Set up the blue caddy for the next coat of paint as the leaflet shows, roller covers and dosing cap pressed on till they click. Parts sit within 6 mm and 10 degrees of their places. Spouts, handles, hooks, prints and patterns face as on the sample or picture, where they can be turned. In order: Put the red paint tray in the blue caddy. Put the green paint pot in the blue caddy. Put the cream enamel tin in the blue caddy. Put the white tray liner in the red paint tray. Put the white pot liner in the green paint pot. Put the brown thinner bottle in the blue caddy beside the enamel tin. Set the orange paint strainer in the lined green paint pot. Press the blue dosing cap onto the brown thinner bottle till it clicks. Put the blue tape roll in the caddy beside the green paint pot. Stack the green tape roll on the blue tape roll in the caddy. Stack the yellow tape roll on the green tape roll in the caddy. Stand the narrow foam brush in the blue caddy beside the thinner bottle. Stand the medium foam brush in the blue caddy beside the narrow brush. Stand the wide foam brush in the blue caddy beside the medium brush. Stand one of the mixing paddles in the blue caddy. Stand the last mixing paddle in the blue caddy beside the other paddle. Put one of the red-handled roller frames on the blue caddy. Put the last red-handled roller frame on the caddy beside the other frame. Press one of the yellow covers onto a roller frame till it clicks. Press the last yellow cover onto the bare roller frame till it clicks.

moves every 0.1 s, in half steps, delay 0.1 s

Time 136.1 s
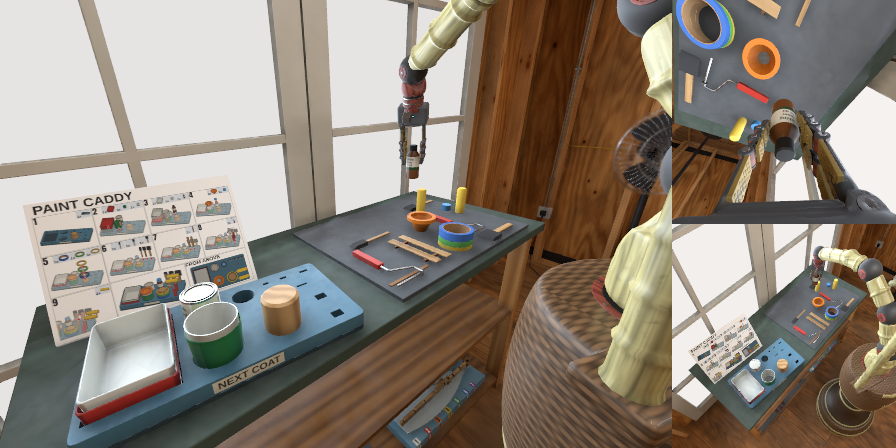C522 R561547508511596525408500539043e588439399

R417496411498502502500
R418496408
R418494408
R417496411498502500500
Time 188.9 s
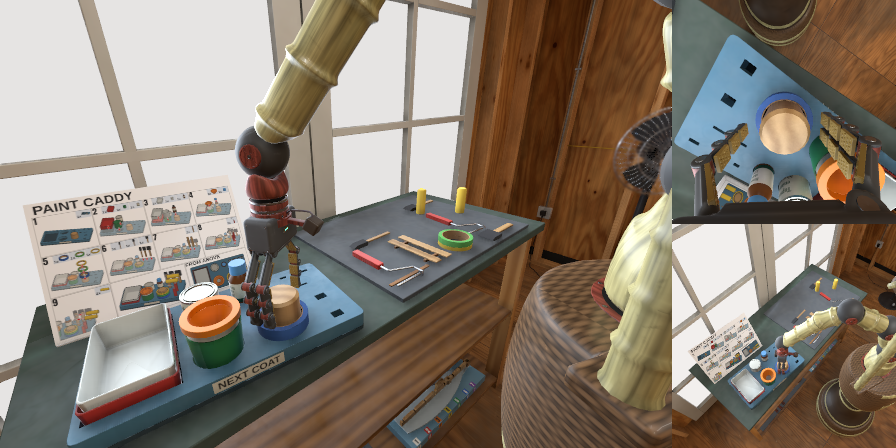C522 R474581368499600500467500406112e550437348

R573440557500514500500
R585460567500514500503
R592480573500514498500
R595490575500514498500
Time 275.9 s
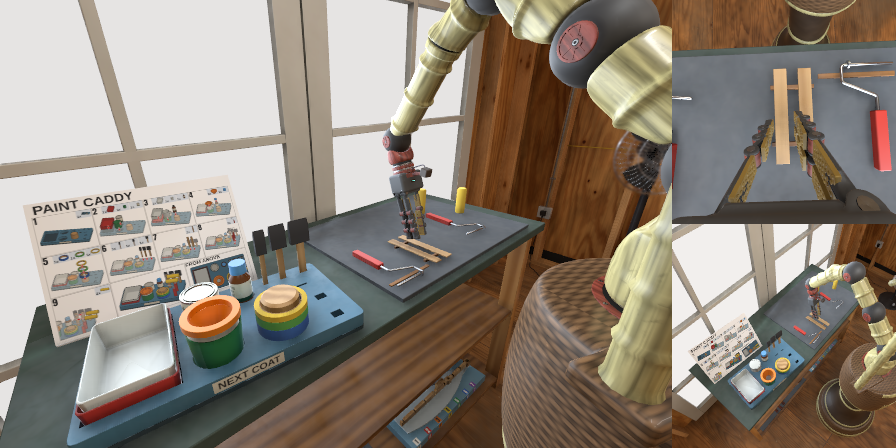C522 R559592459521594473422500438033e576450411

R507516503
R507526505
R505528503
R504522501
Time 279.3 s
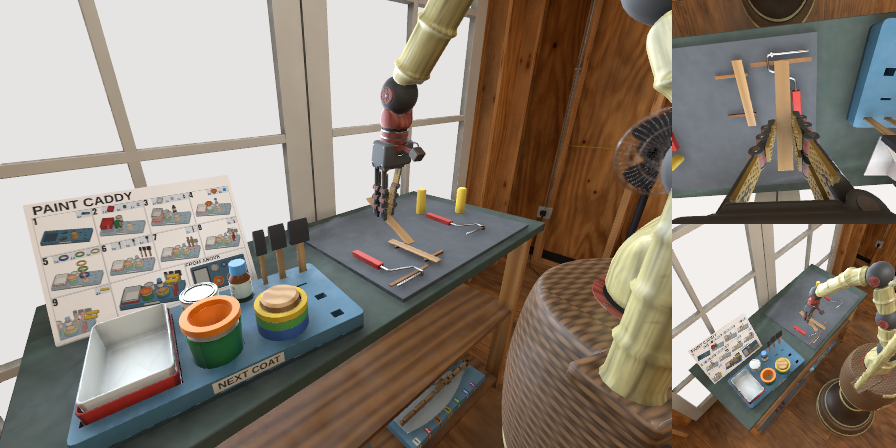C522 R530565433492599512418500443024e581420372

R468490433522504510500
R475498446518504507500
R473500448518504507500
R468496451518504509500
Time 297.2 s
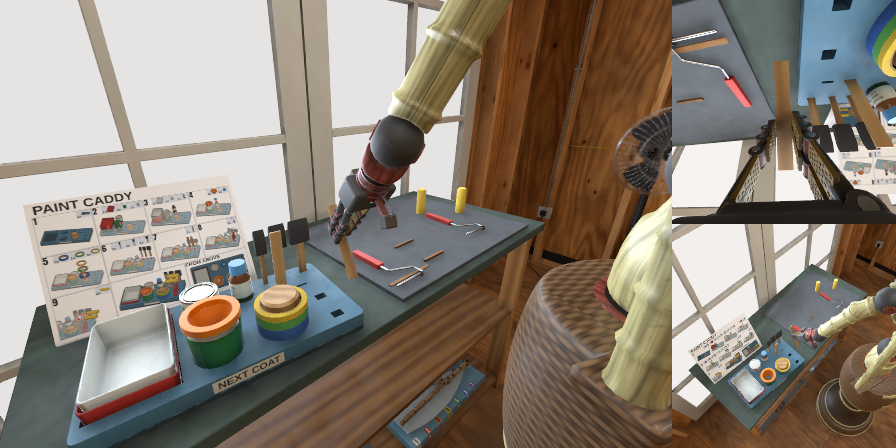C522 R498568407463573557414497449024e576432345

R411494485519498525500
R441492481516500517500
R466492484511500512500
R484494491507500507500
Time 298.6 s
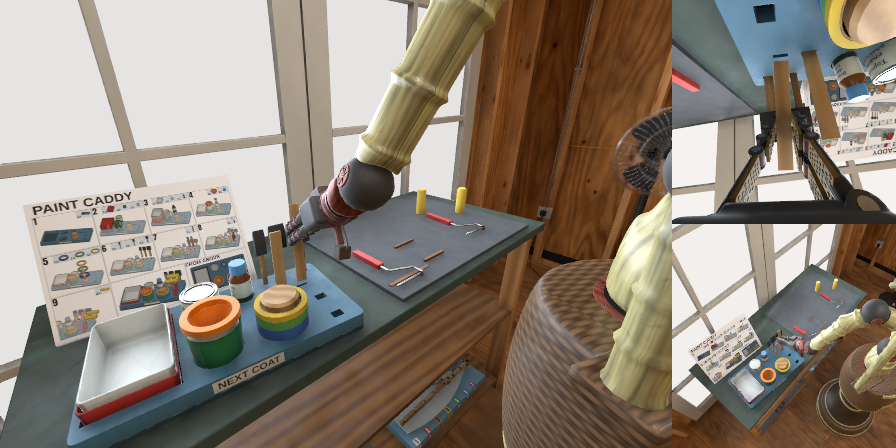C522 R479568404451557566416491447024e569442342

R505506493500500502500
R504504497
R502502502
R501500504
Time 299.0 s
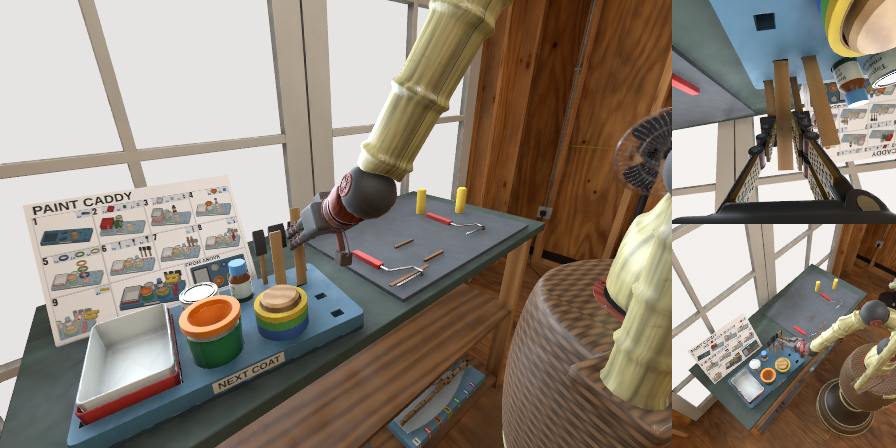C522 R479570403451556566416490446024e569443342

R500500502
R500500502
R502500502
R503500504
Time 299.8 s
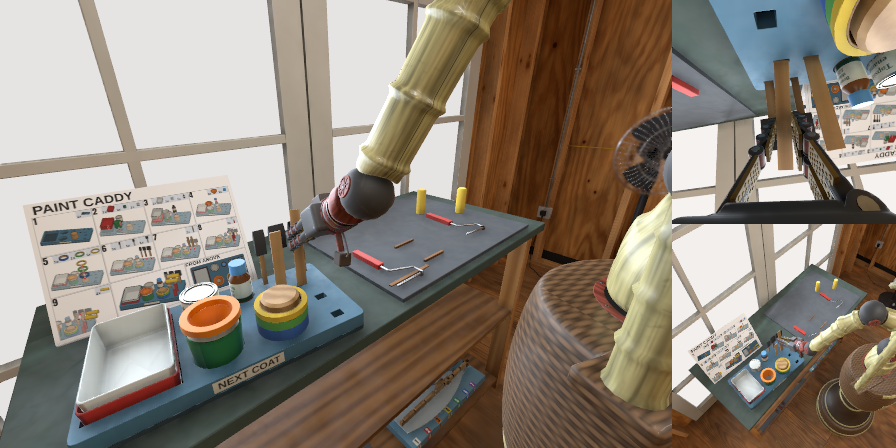C522 R479571405451557566416490447024e568444343

R505498493511502502500
R504498489513500504500
R505498487513500504500
R505496487513500504500
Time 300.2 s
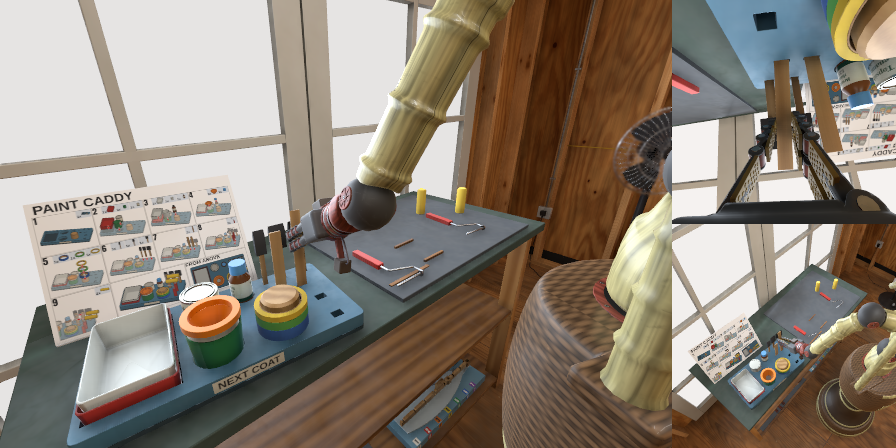C522 R479572403451552570416492447024e567445342

R505496487513502502500
R505498487511500502500
R505498487511500502500
R505498487511500504500
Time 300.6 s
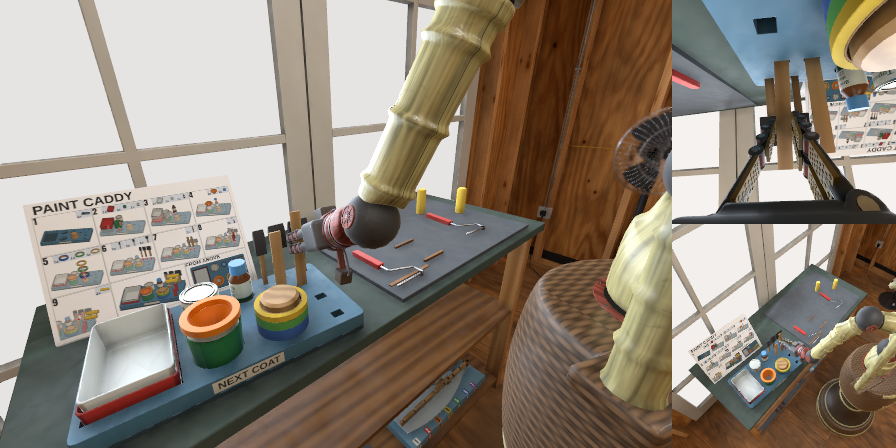C522 R480572401450545574416495446024e564448340

R505498487511500502500
R505500487511500502500
R505500487511500502500
R505500487511500502500
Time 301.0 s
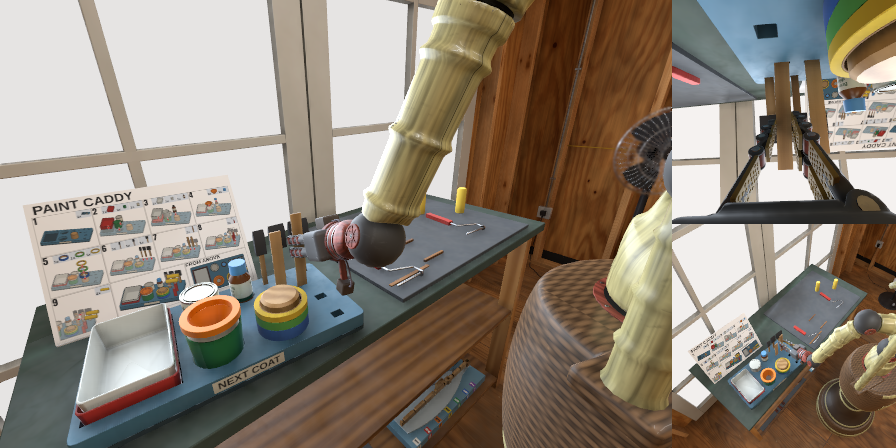C522 R480572398450538578416498446024e562452338

R506502489509500502500
R506506491
R505508493502500502500
R503508495
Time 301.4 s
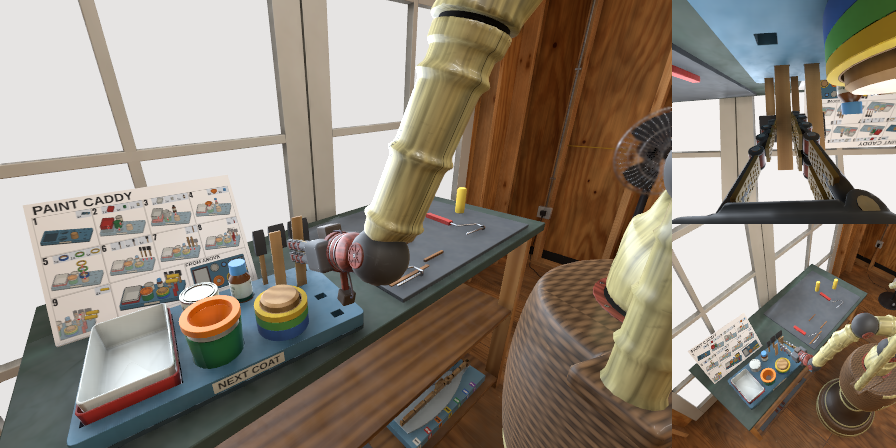C522 R481574397449534579416499446024e559455336

R503510495
R502508498
R504510497
R502508500
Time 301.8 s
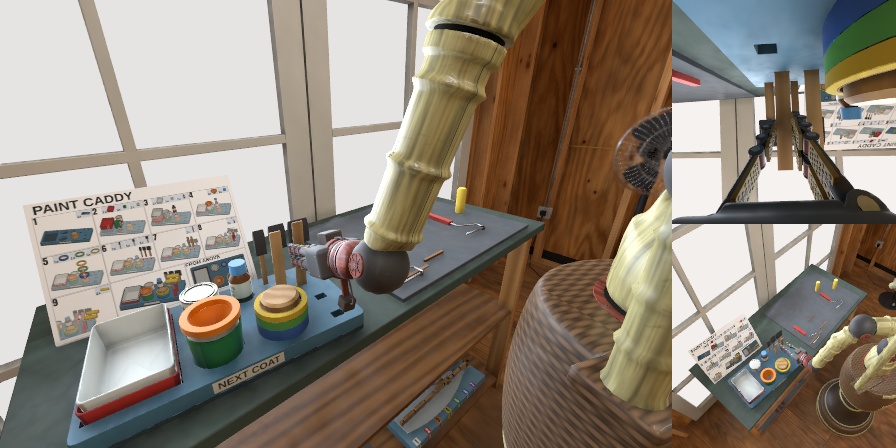C522 R481576396449533580416500446024e558457336

R502508500
R502506500
R504506497
R504504497
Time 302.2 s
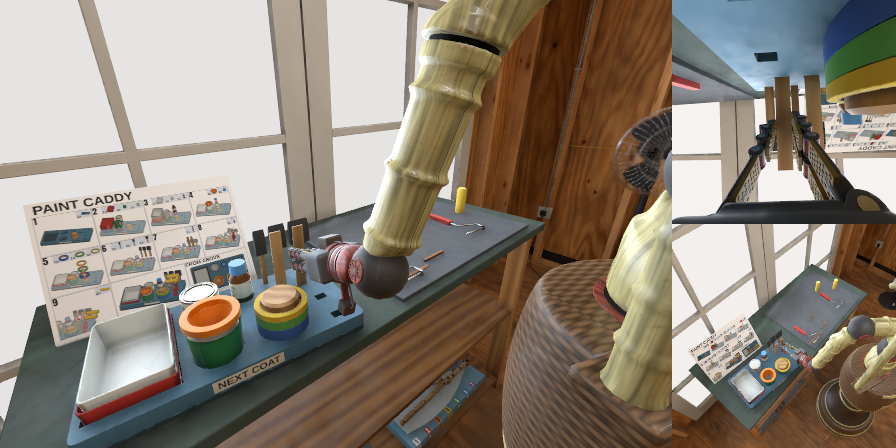C522 R481578396449533579416500446024e557458337

hold
hold
R502496500500500500500
hold
hold
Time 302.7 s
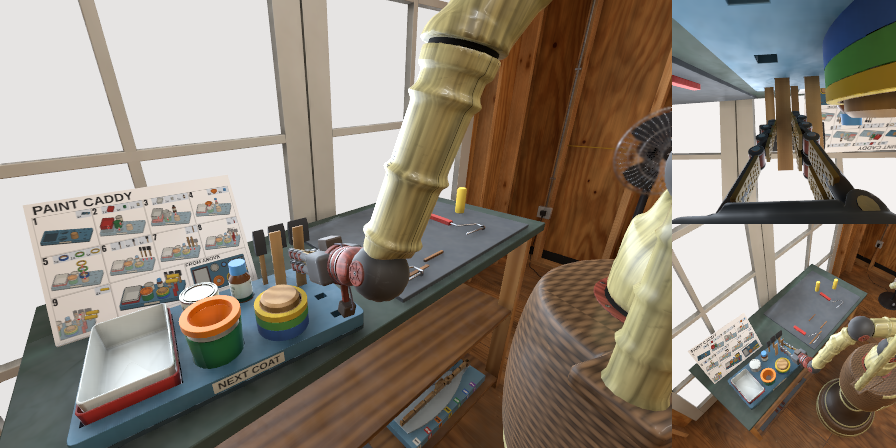C522 R481578396449533580416500446024e556459337

hold
R502496500500500502510
hold
R502496498500500500500
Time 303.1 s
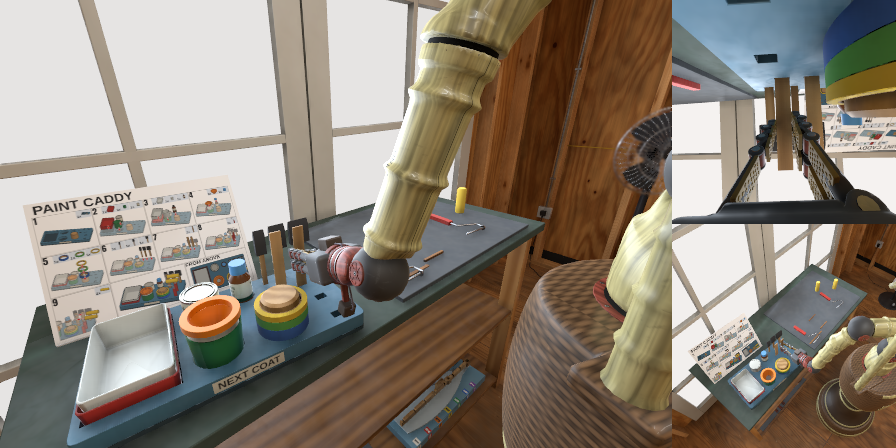C522 R481578396449533580416500446024e557459337

hold
hold
hold
R504496499
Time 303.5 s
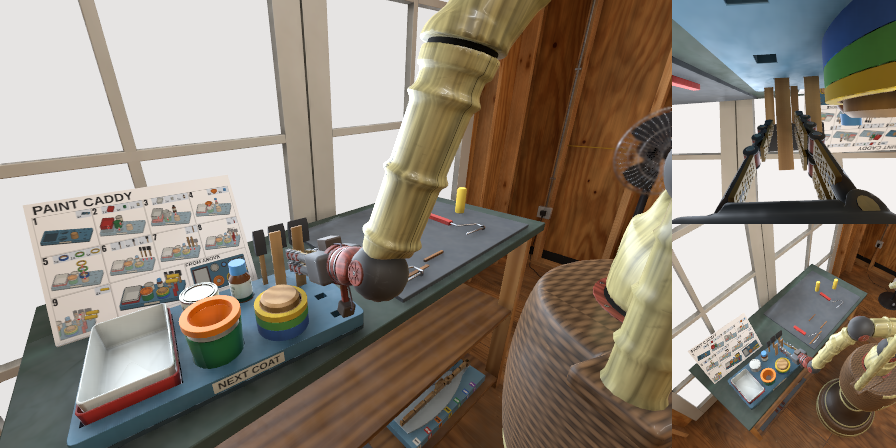C522 R481578396449533580416500446034e556459336

hold
hold
hold
hold
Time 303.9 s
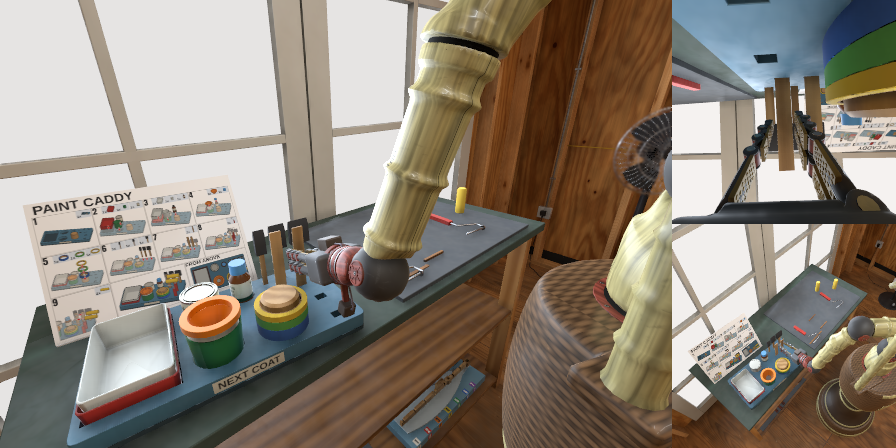C522 R481578396449533580416500446034e557459336

hold
R513494485
R523490471
R530486465498502498500
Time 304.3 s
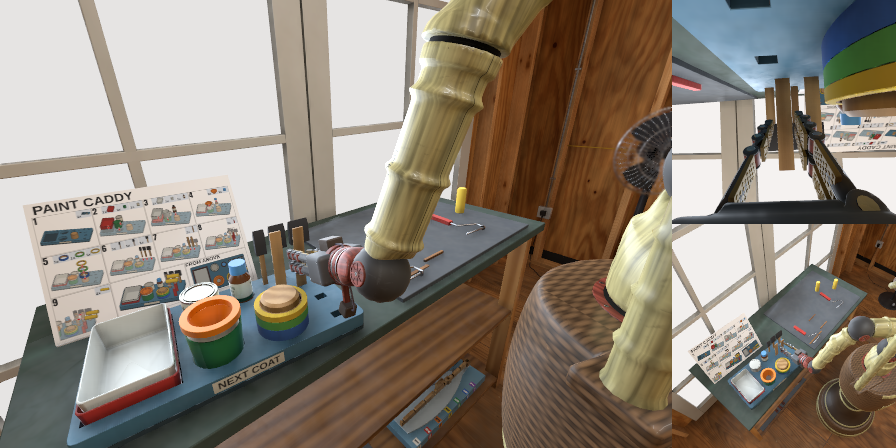C522 R483578394449533580416500446034e558458335

R533484473498506498500
R546490495497514496500
R560494516495522495500
R576498532492534489500
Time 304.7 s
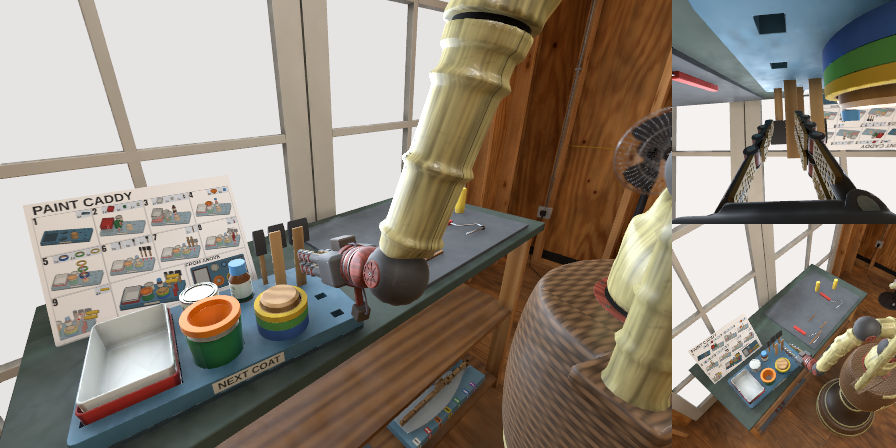C522 R491576392457536583411501454034e561454333

R587498538489542488500
R593498538488546490500
R592498541487546495500
R586498542483548497500
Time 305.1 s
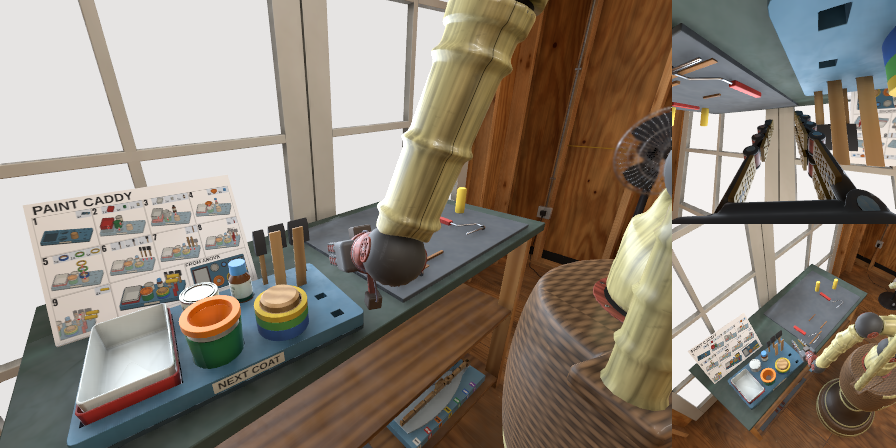C522 R508576400484545588402504480034e562449335

R580498541482548500500
R571496541482548504500
R569498541483548507500
R563498540484548509500
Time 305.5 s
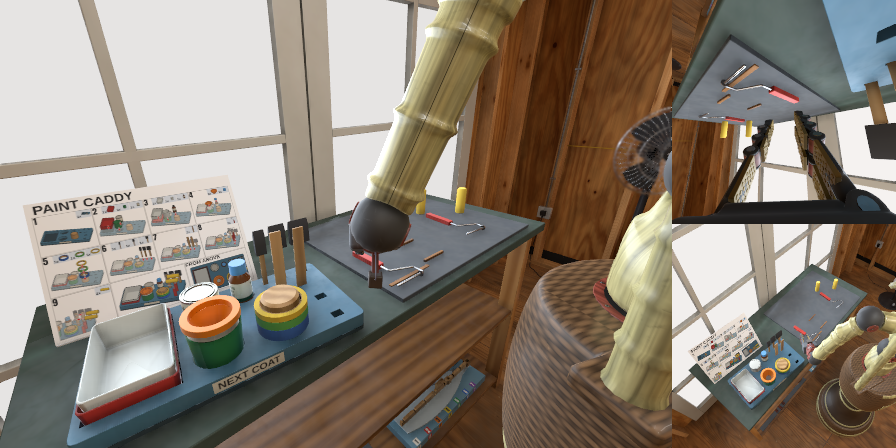C522 R521577407508554584400502508034e564446339

R559496541484546511500
R557498542484546513500
R553498542485546515500
R551498541485544515500
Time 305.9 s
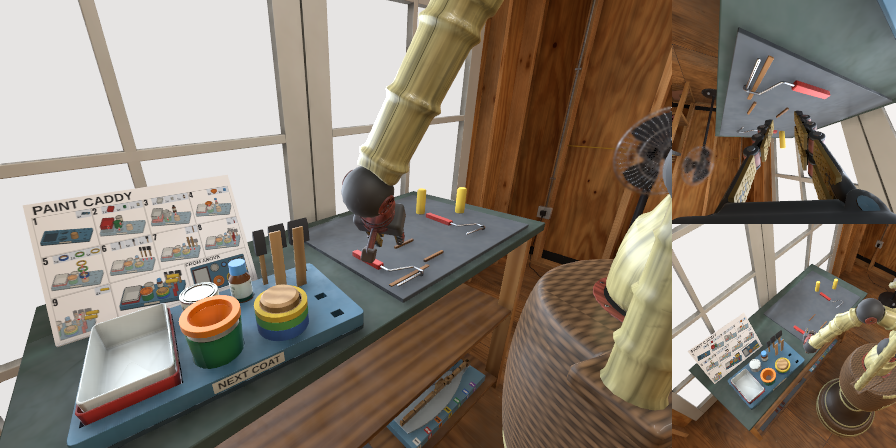C522 R534577416530566569410496543034e567443348

R547496542485542517500
R546496544485542519500
R544496544488544521500
R542496547488542523500
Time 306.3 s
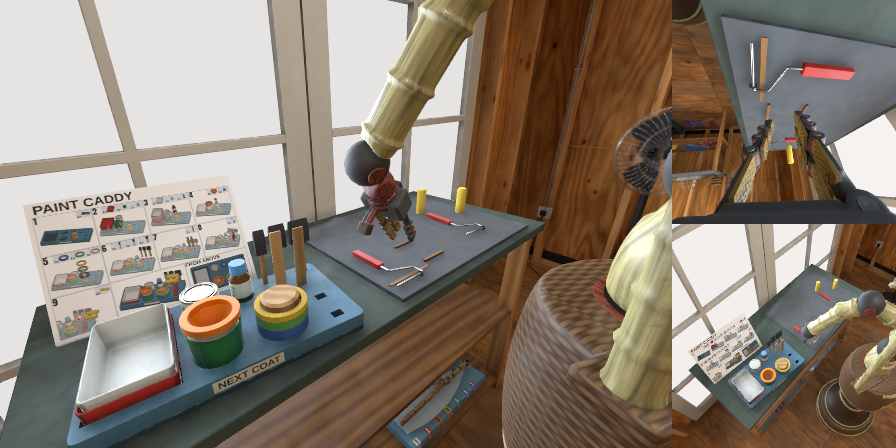C522 R543577425538577551427491568034e571440356

R540496547489542525500
R540496549491542524500
R539498551491540524500
R535498554493540526500
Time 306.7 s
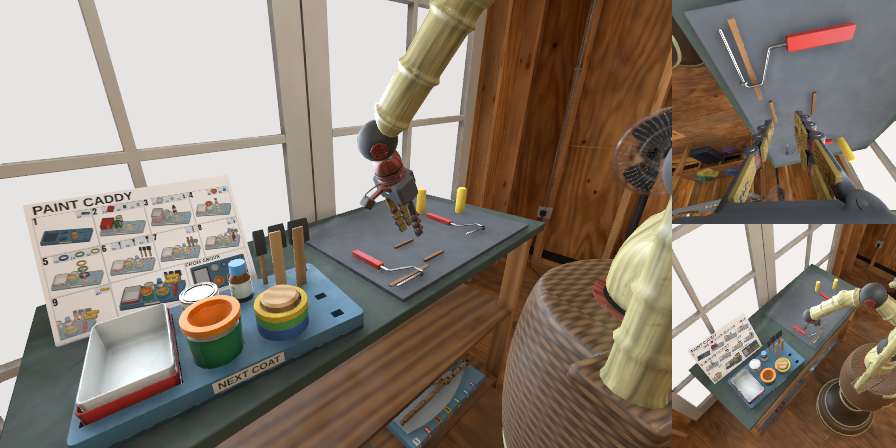C522 R550577435537587534452487587034e576439364

R534496556493540528500
R534496558495540527500
R535496562496538529500
R533498565498538529500
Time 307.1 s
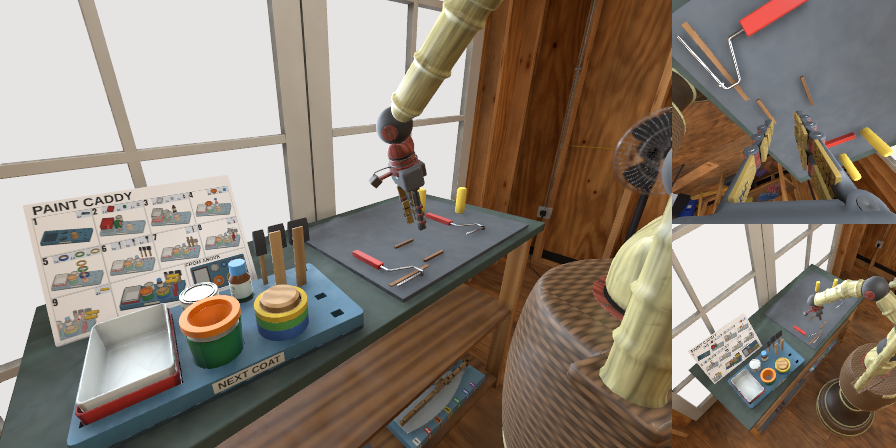C522 R556577445529593522478484596034e581438370

R532498567500538531500
R536502566500538531500
R540502567500540531500
R544506567502540528500
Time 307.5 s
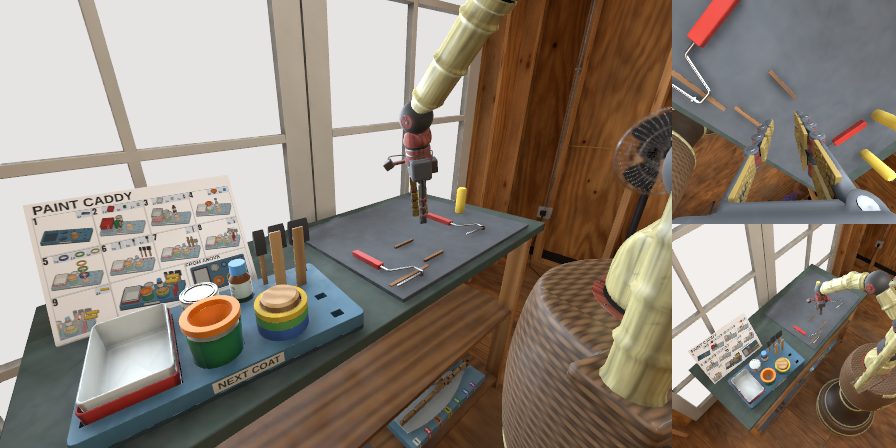C522 R563578461511598514511484598034e589439381

R546510566502540528500
R550512565504538530500
R554514567506538529500
R558518566506540527500
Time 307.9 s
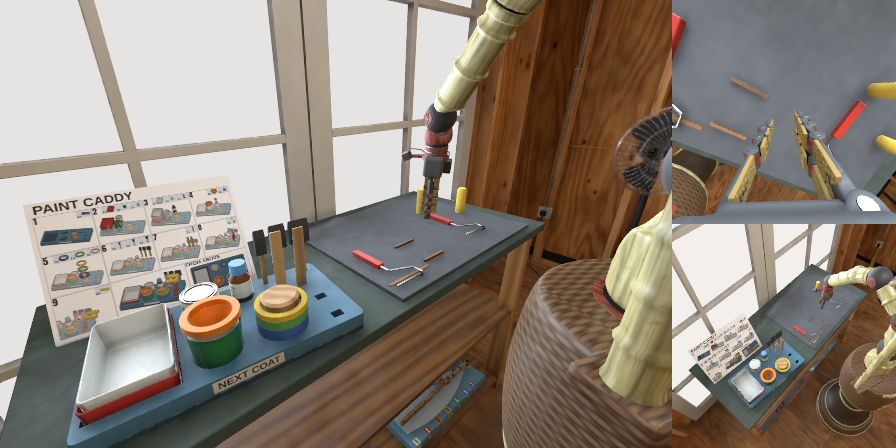C522 R571581473497599514537488592034e595441387

R560520565506542527500
R562522567507542525500
R566524566509542525500
R566526564511540522500
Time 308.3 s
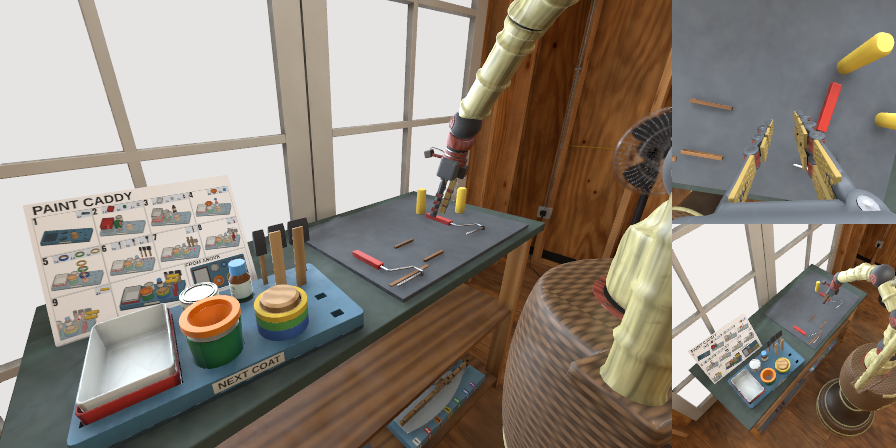C522 R585586488483596522566495575034e606448396

R566524562512540520500
R555522552509534516500
R543514540509526513500
R525510524505516507500
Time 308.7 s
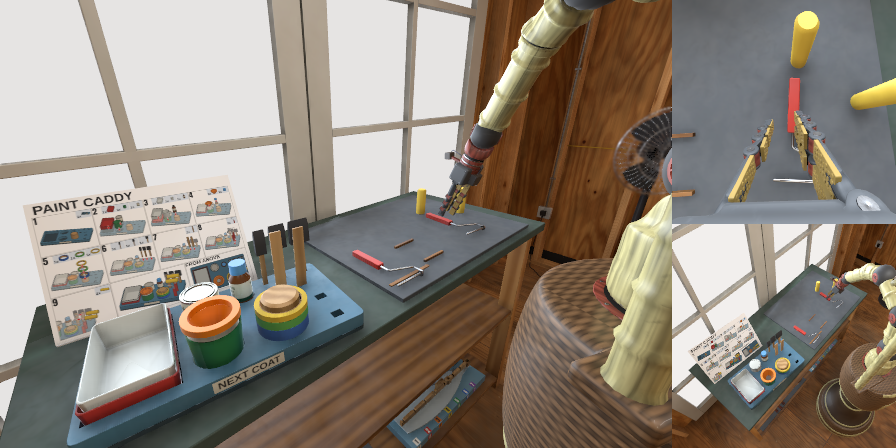C522 R595591498478593531581500558034e611453400

R513502514505510503500
hold
R500498498
hold
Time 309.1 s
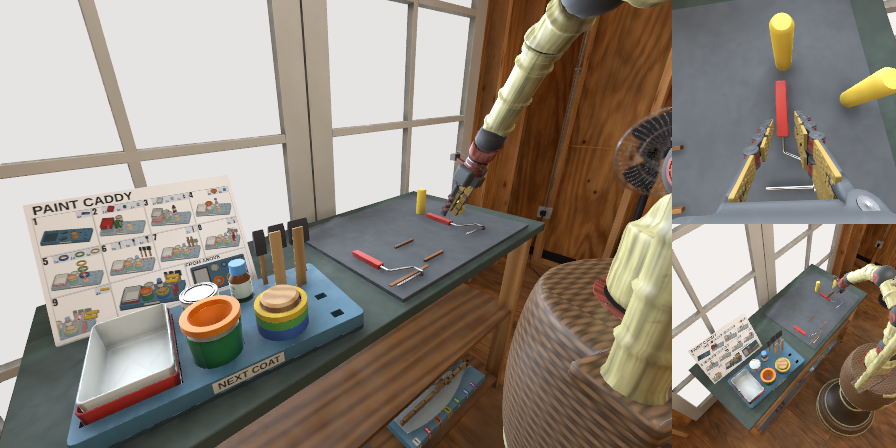C522 R598592501478591534585500553034e614455402

hold
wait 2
R497496495
hold
hold
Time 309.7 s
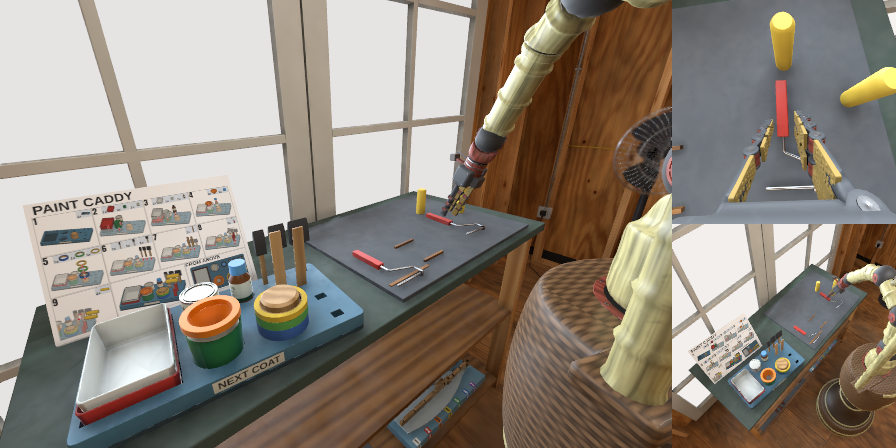C522 R597592501478591535585500553034e613455401

hold
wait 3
R500508498
R497518496
R495530497
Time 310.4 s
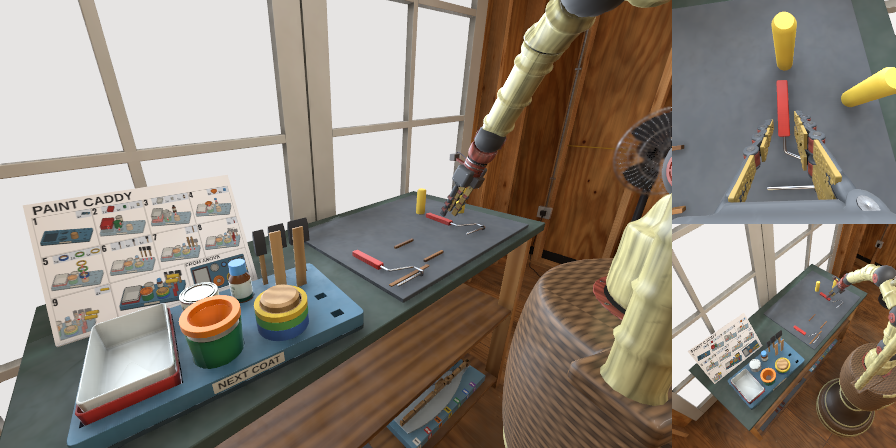C522 R597593501478591535585500553034e613456402

R498530498
R500526498
R500512498
R500502498
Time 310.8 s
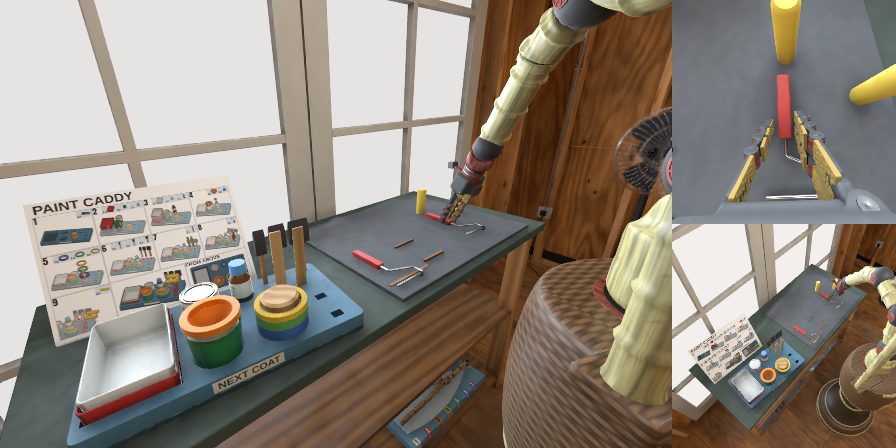C522 R597599501478591534585500553034e613460404

R499500496
hold
hold
R499500496500500500466
hold
